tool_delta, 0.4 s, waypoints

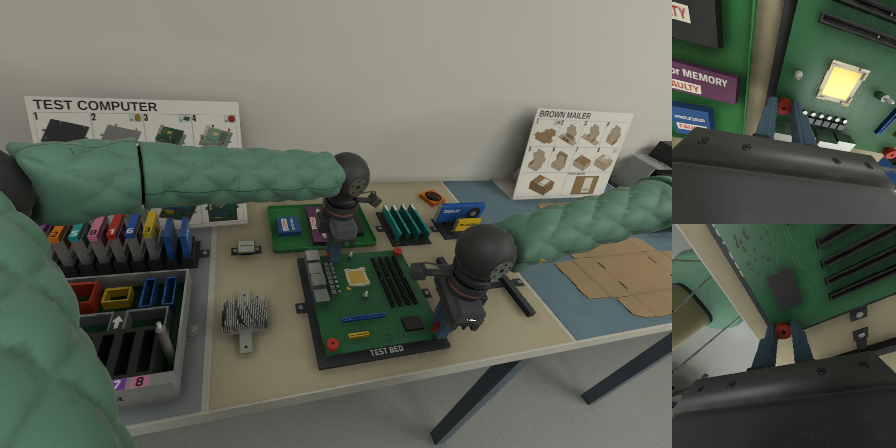R 281 534 363, 0 100 0, -4 0 100, 21. L 65 531 534, 0 100 0, 26 0 -97, 20. Base. Camera 1380, 9 64 77, 99 -14 0

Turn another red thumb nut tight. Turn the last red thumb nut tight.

R501500499500500590494 L500499499500500590496 B500500500
